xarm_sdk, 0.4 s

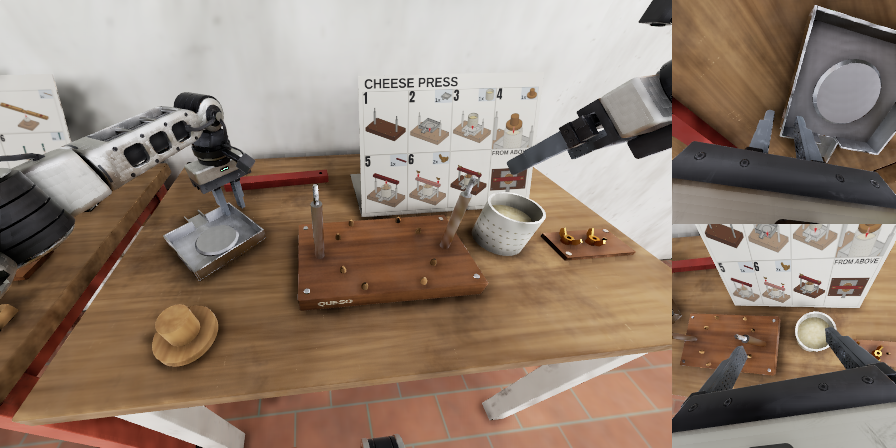R 410 -337 225, 55 16 -82, 27 -96 0, 110. L 599 186 29, 0 0 -100, -68 74 0, 28. Base. Head -6 43. Camera 123 -8 390, 73 -7 -68, -10 -100 0
right.set_servo_cartesian([410.5, -337.1, 225.1, -179.9, -35.1, 15.6])
right.set_gripper_position(850)
left.set_servo_cartesian([598.6, 186.3, 29.4, -179.9, 0.2, -137.4])
left.set_gripper_position(216)
base.move(0.0, 0.0, 0.0)
head.move(-5.6, 42.6)

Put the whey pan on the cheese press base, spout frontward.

right.set_servo_cartesian([410.5, -337.0, 225.1, -179.9, -35.2, 15.7])
left.set_servo_cartesian([598.8, 186.6, 17.5, -179.8, 0.2, -137.5])
base.move(-0.2, 0.0, 0.0)
